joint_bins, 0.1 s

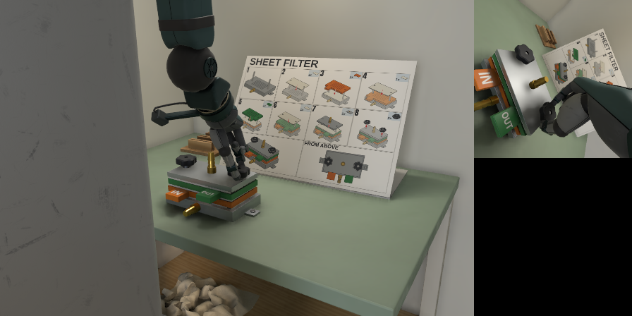R joints 75 59 115 -34 -25, 188 -487 88, -23 -16 -96, 57 -82 0, 20, tips 15 22 124, 15 71 125, 7 43 72. Torso joints 867. Base. Camera -379 14 361, 71 -63 -32, -67 -75 -2

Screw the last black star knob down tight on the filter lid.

129 128 127 131 134 13 128 128 128 128 127 128 128 128 127 128 128 128 128
